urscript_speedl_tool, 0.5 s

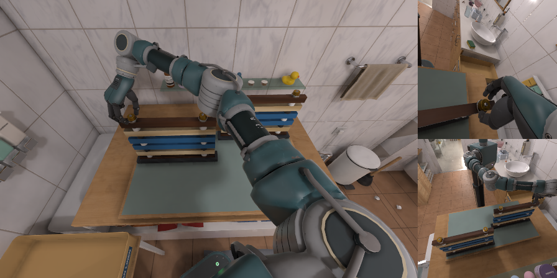R -283 381 429, -1 100 0, -56 -1 -83, 34, tips 15 22 124, 24 71 125, 6 72 125, -10 40 66, -22 39 59. Base. Head -32 50. Camera 1525, 0 76 65, 100 0 0

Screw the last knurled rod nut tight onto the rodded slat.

speedl(in_tool([0.002, 0.000, -0.001, 0.00, 0.01, -0.02]), a=5)
rq_move(163)
set_thumb([0.000, 0.000, 0.000])
set_index([0.000, 0.000, 0.000])
set_middle([0.000, 0.000, 0.000])
set_ring([0.000, 0.000, 0.000])
set_little([0.000, 0.000, 0.000])
set_base([0.000, 0.000, 0.000])
set_head([0.00, 0.00])
